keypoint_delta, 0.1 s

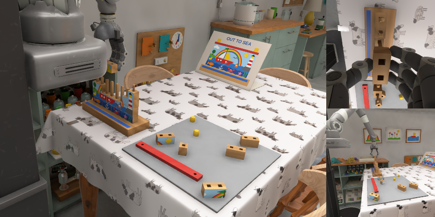R -193 374 1178, 3 100 3, 69 -4 73, 25, tips 0 -25 176, 30 24 178, 0 24 178, -30 23 178. Base. Camera 612, 3 43 90, 100 -8 0

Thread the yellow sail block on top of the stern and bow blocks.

R500509499511500512489501489t500510497i500494498m500495498r500494498 B500500500
